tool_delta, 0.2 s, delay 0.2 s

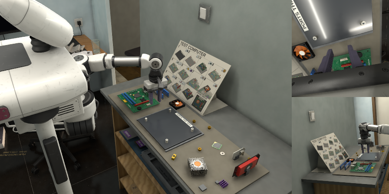R 45 731 1078, 0 100 0, -89 -1 -46, 37. Base. Camera 827, 0 55 84, 100 0 0

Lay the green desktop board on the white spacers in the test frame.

R390469504501500495500 B500500500
